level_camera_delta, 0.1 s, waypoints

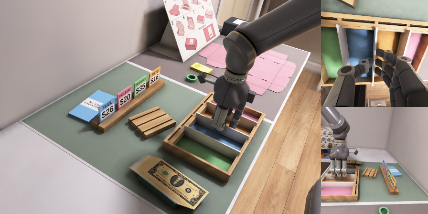R 246 553 670, 5 99 9, 53 -10 84, 1, tips 0 -14 176, 30 10 178, 0 10 178, -30 10 178. Camera 602, 6 60 79, 100 -10 0

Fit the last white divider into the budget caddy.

R500503500500500500506t500497500i500504500m500504500r500504500
